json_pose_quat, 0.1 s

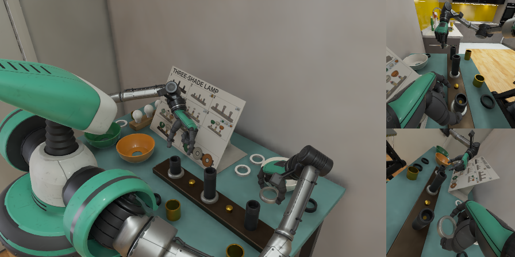R 478 -338 132, 1 0 -100, 25 97 1, 36, tips 15 12 124, 15 82 125, 7 44 67, -10 42 60, -22 40 54. L 445 19 122, -59 -16 -79, -26 97 0, 45, tips 15 -6 124, 15 -87 126, 6 -44 74, -10 -40 66, -21 -39 60. Base. Camera -140 -652 823, 57 59 -57, 71 -70 -1
{"right": {"position": [0.478, -0.338, 0.132], "rotation": [0.002, 0.126, 0.992, 0.003], "gripper": 0.036, "thumb": [0.015, 0.012, 0.124], "index": [0.015, 0.082, 0.125], "middle": [0.007, 0.044, 0.067], "ring": [-0.010, 0.042, 0.060], "little": [-0.022, 0.040, 0.054]}, "left": {"position": [0.445, 0.019, 0.122], "rotation": [0.320, 0.124, -0.938, 0.041], "gripper": 0.045, "thumb": [0.015, -0.006, 0.124], "index": [0.015, -0.087, 0.126], "middle": [0.006, -0.044, 0.074], "ring": [-0.010, -0.040, 0.066], "little": [-0.021, -0.039, 0.060]}, "base": [0.000, 0.000, 0.000]}

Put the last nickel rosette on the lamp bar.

{"right": {"position": [0.442, -0.334, 0.152], "rotation": [-0.005, 0.052, 0.999, 0.002], "gripper": 0.021, "thumb": [0.015, 0.017, 0.124], "index": [0.016, 0.077, 0.125], "ring": [-0.011, 0.042, 0.060], "little": [-0.021, 0.040, 0.054]}, "left": {"thumb": [0.016, -0.006, 0.124], "index": [0.015, -0.088, 0.126], "little": [-0.021, -0.040, 0.059]}}
